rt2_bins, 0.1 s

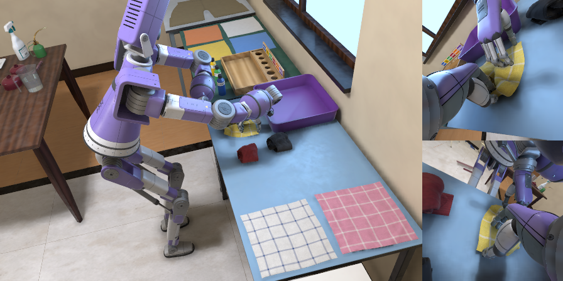R 502 -57 778, 0 3 -100, -92 38 2, 62, tips 15 9 125, 21 85 126, 4 85 125, -12 86 122. L 387 10 776, -4 14 -99, -93 -37 -2, 0, tips 15 -41 123, 21 -57 125, 4 -56 125, -13 -52 122. Base. Camera 203 -1318 1876, 6 75 -66, 97 -20 -13

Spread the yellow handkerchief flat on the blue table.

0 128 128 129 126 124 130 92 128 129 128 128 128 128 128 127 128 128 127 128 128 128 128 128 128 128 255 128 128 128 128 128 128 128 128 128 128 128 128 128 128 128
